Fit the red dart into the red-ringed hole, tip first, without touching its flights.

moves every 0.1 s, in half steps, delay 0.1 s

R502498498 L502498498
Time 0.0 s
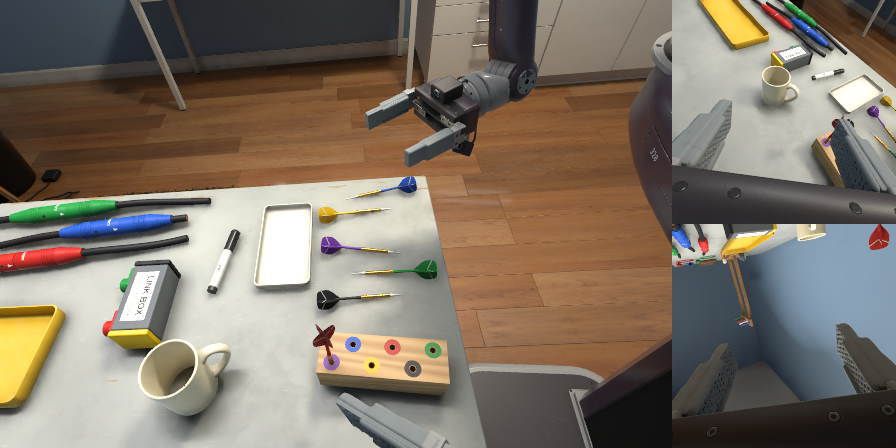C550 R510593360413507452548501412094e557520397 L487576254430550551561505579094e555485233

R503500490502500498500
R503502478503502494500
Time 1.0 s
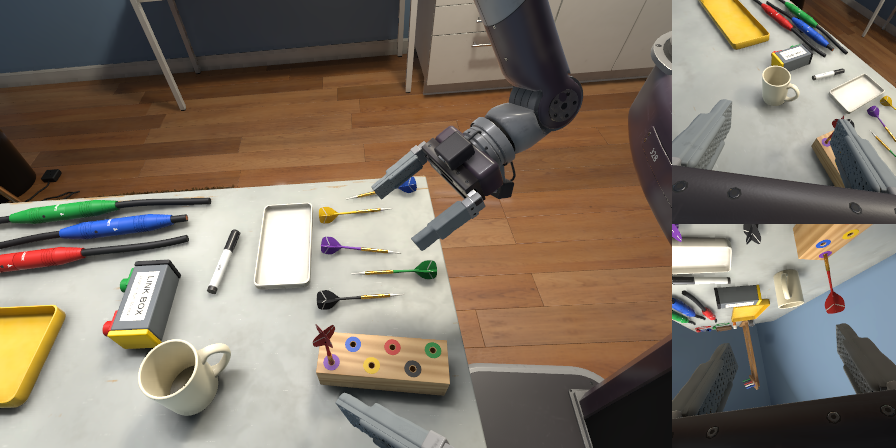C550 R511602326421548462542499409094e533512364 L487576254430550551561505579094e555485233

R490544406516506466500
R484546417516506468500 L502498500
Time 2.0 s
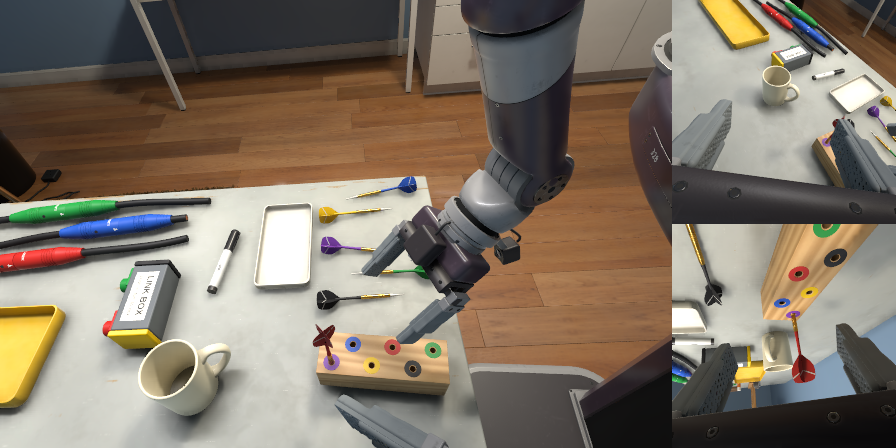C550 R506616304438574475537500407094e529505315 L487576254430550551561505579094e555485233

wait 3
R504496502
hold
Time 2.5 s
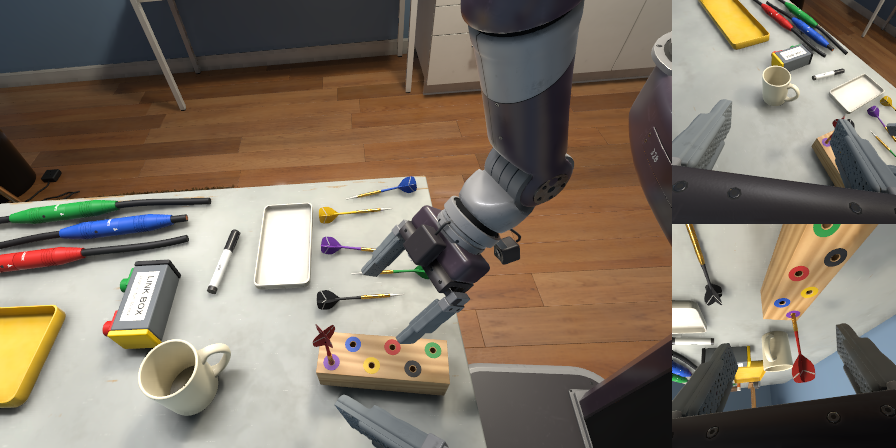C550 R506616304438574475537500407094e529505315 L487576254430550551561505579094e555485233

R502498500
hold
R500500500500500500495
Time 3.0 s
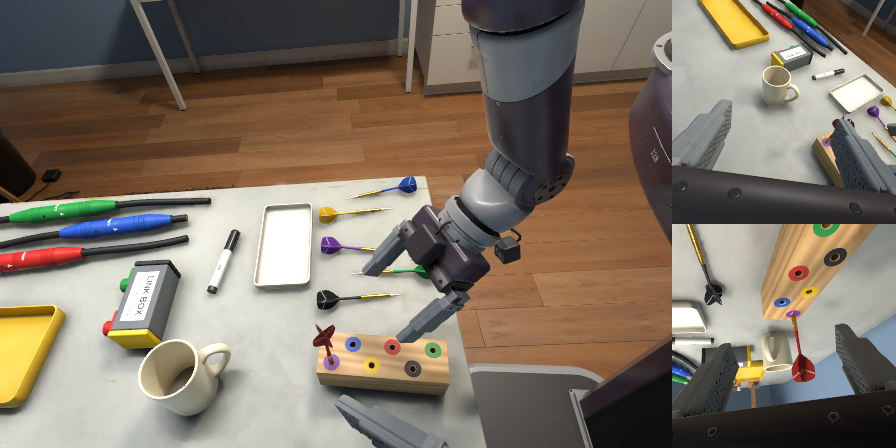C550 R506616304438574475537500407089e529505315 L487576254430550551561505579094e555485233

R478518483
R467528476500500500477
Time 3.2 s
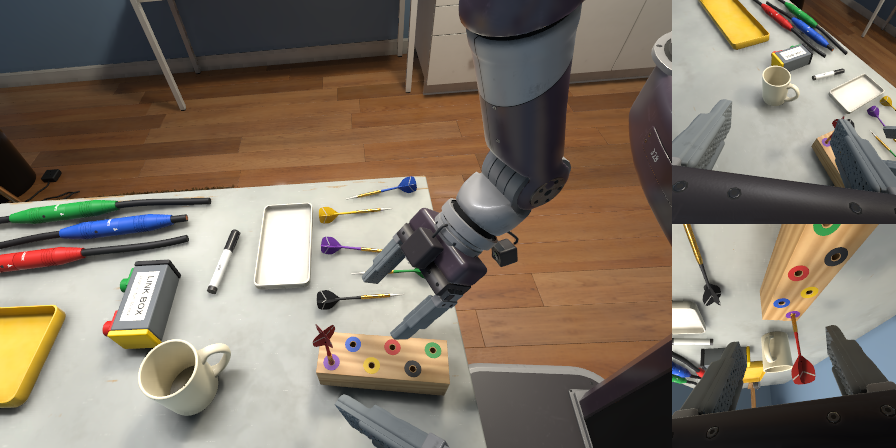C550 R505617304438574475537500407074e528505314 L487576254430550551561505579094e555485233

R455536470
R445540469502500500484
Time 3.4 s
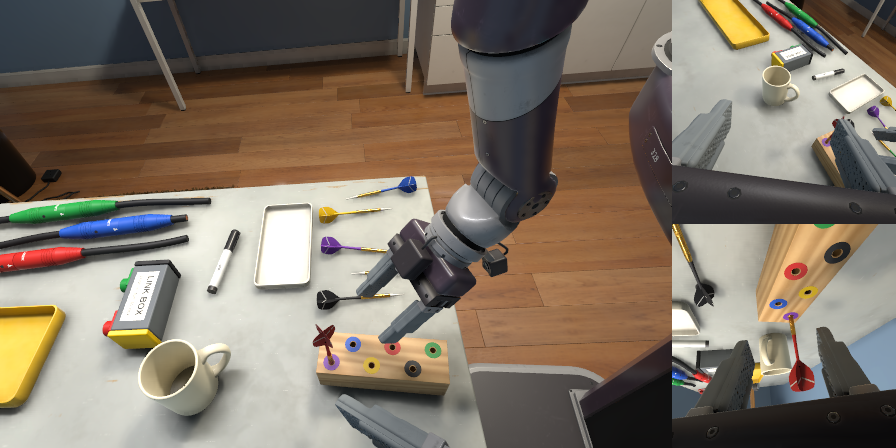C550 R501620301438574475537500407050e528508313 L487576254430550551561505579094e555485233

R447540471
R451536474500500500493
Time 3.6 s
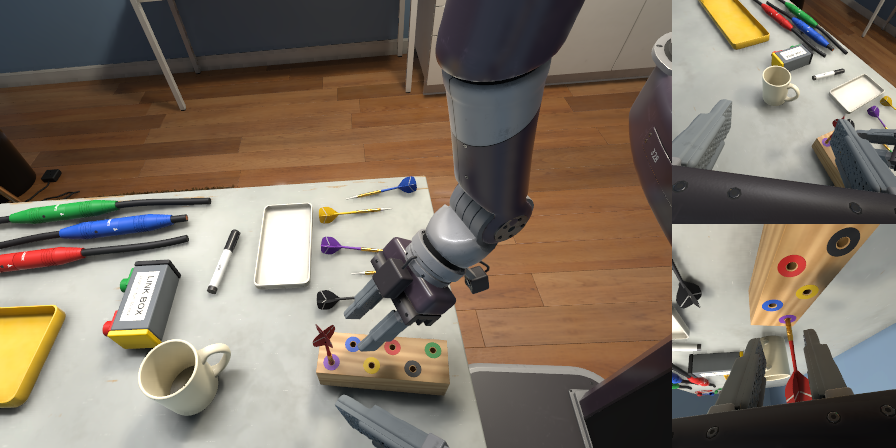C550 R495624298438574475537500407034e526512311 L487576254430550551561505579094e555485233

R462528481
R473520487
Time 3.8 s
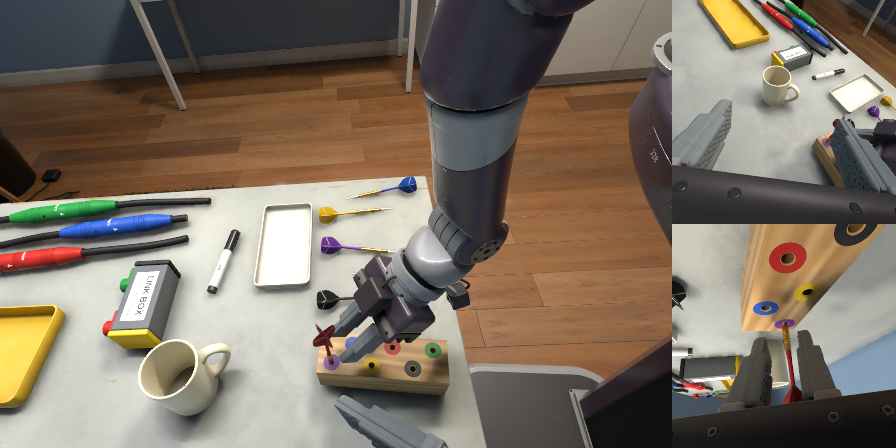C550 R491628295438574476537500407027e525516309 L487576254430550551561505579094e555485233

R485510494
R492504497
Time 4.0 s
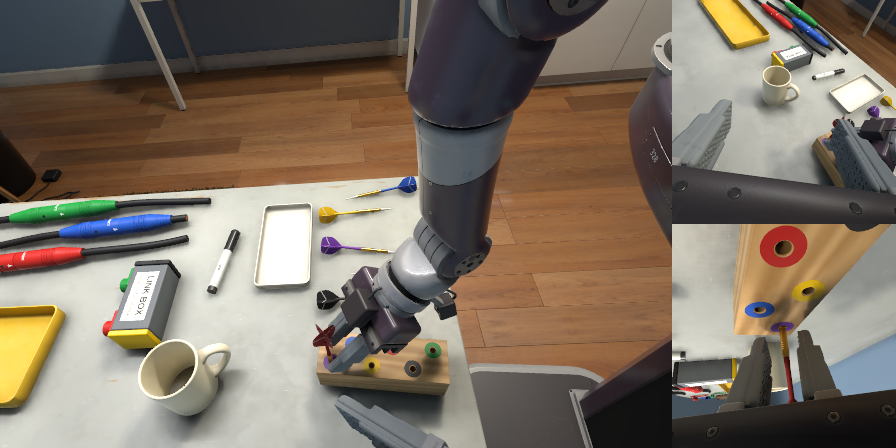C550 R487631293438574475537500407027e524518309 L487576254430550551561505579094e555485233

hold
hold
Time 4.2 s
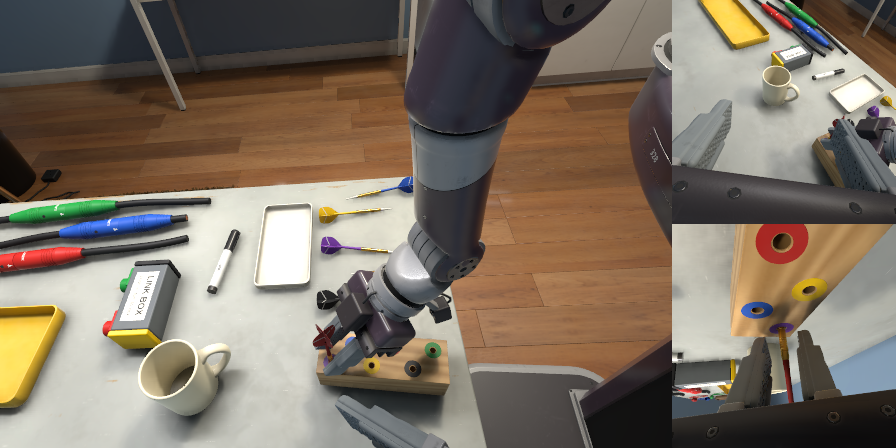C550 R486632293438574475537500407027e524519309 L487576254430550551561505579094e555485233

R502498502500500500473
hold
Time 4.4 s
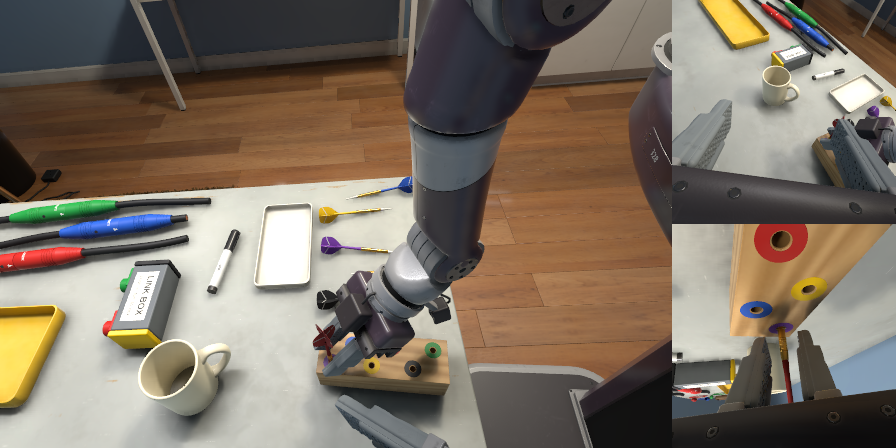C550 R486632293438574475537500407027e524519309 L487576254430550551561505579094e555485233

hold
hold
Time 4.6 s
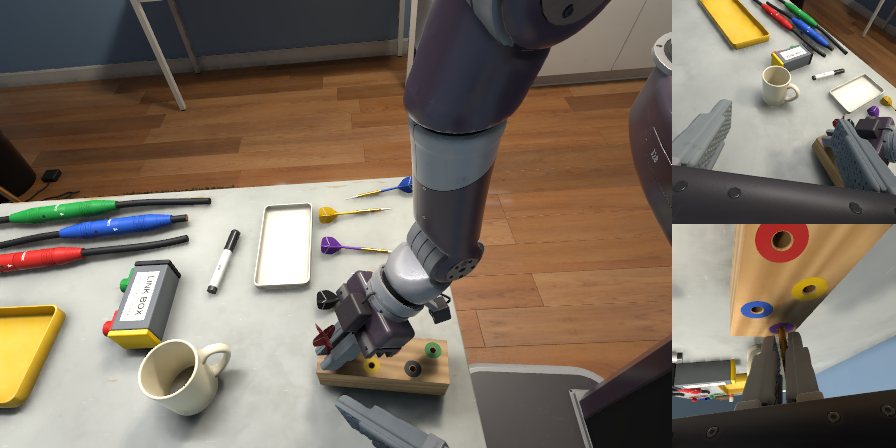C550 R486632293438574475537500407006e524519309 L487576254430550551561505579094e555485233

hold
hold
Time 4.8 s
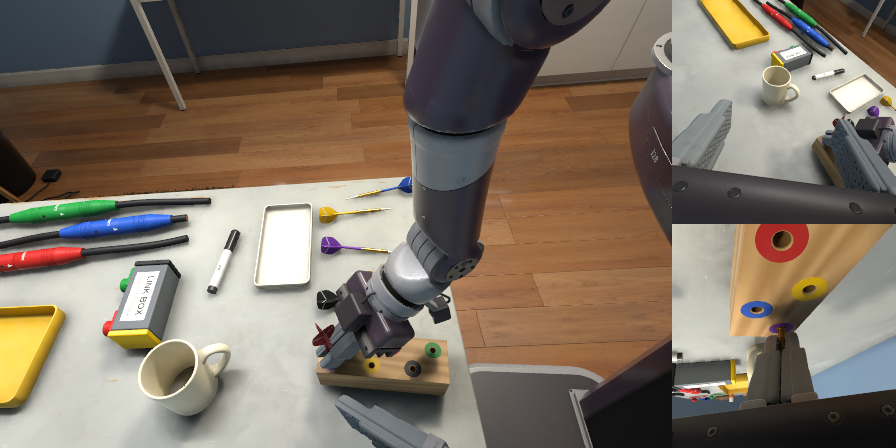C550 R486632293438574475537500407005e524519309 L487576254430550551561505579094e555485233

R502490500
R502480500
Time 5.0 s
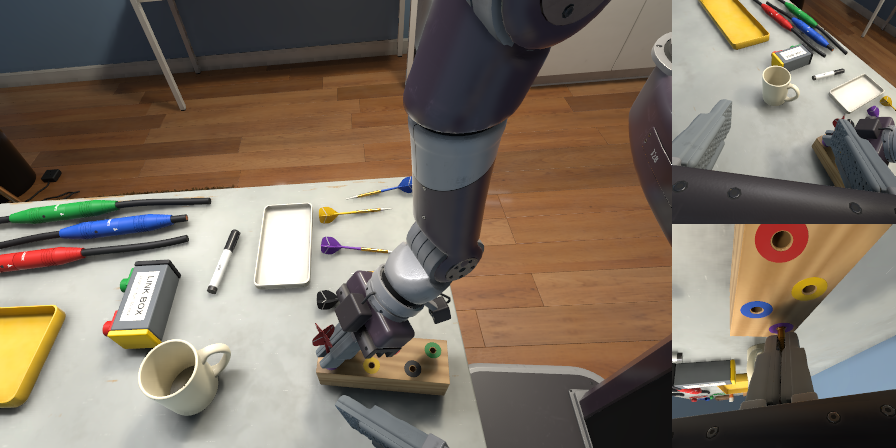C550 R486632293438574475537500407005e524519309 L487576254430550551561505579094e555485233

R502462502
R502448502
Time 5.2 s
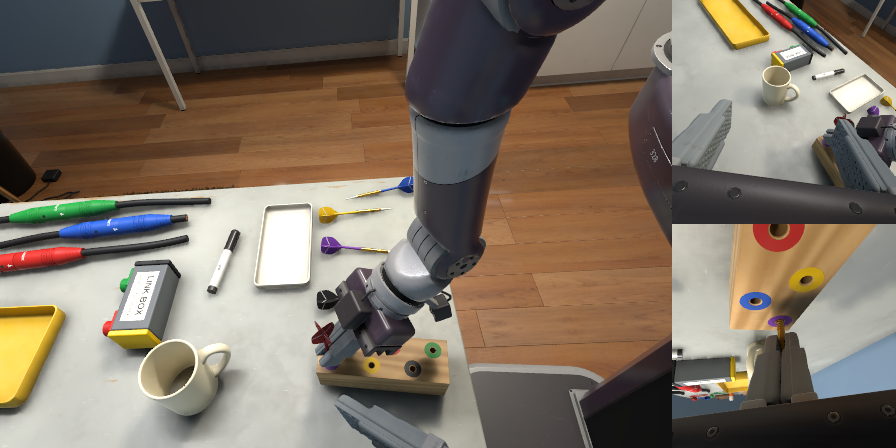C550 R486629293438574475537500407005e524517309 L487576254430550551561505579094e555485233

R504438502
R508436503
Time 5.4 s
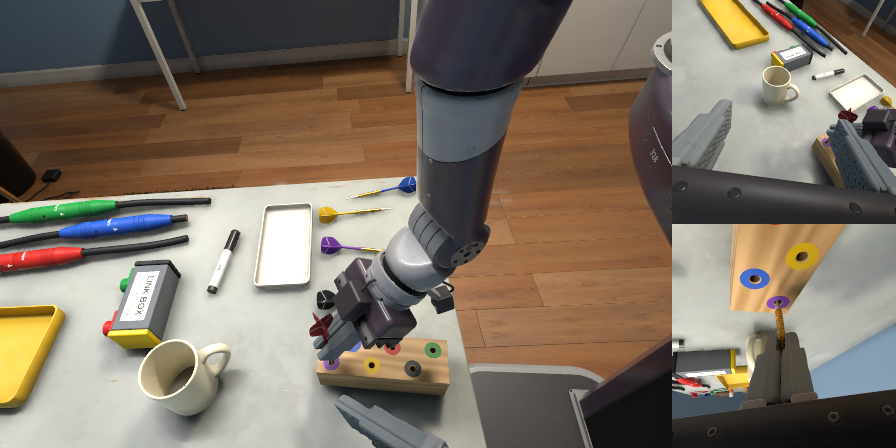C550 R486623293438574475537500407005e525512310 L487576254430550552561505579094e555485233

R524444505
R541454509
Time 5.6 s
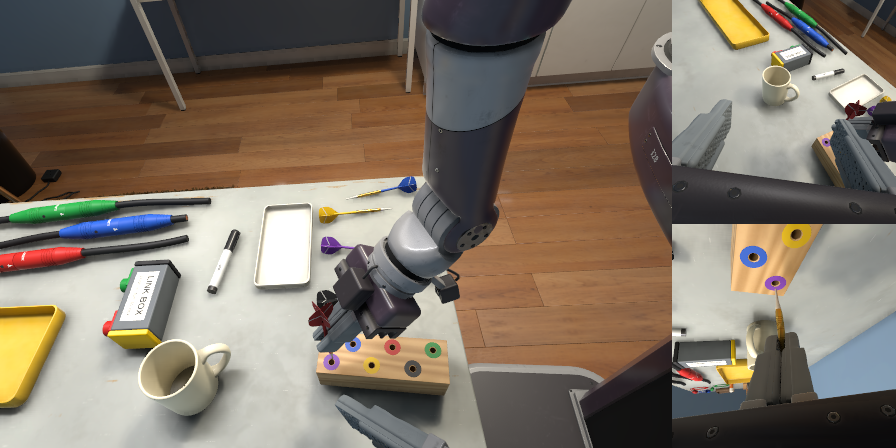C550 R486616293438574475537500407005e527505310 L487576254430550552561505579094e555485233

R563476514
R575496515
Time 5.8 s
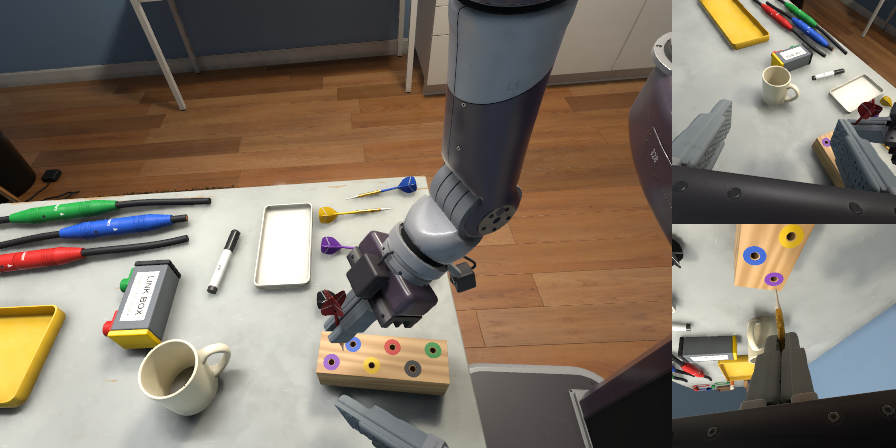C550 R491612294438574475537500407005e530500310 L487576254430550552561505579094e555485233

R575518515
R563532514
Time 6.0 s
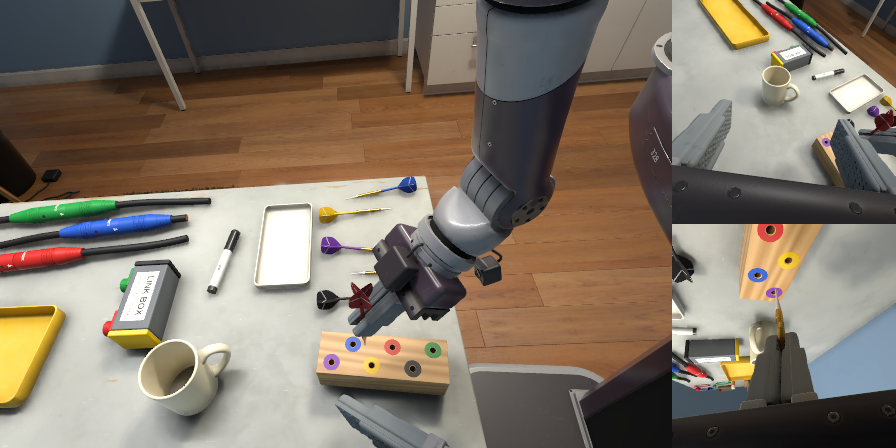C550 R499613296438574476537500407005e531500309 L487576254430550552561505579094e555485233

R543532509
R523522507
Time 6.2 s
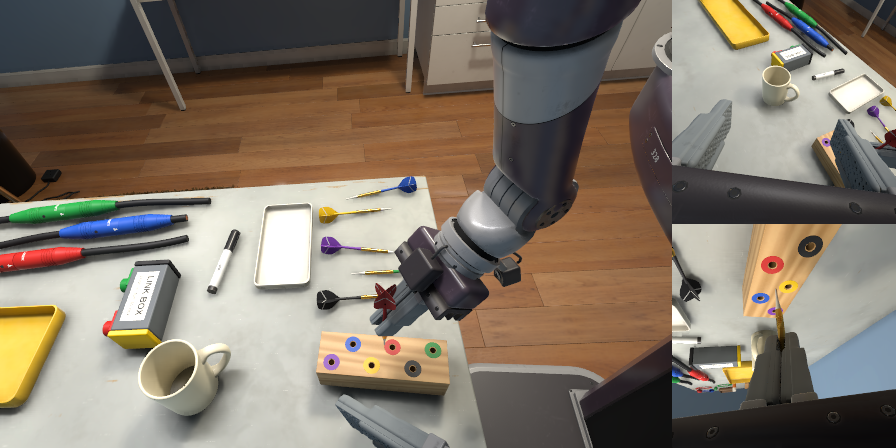C550 R505617297438574476537500407005e532503308 L487576254430550551561505579094e555485233

R510512503
R508506503
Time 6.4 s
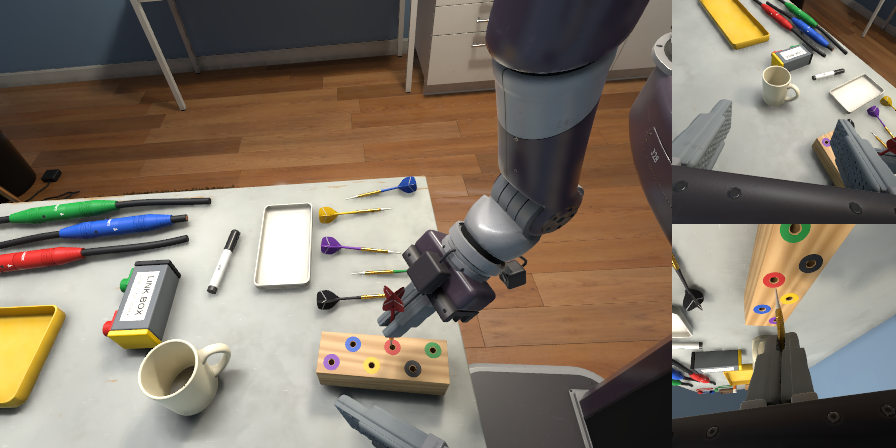C550 R507619297438574475537500407005e532507307 L487576254430550551561505579094e555485233

hold
R502498500
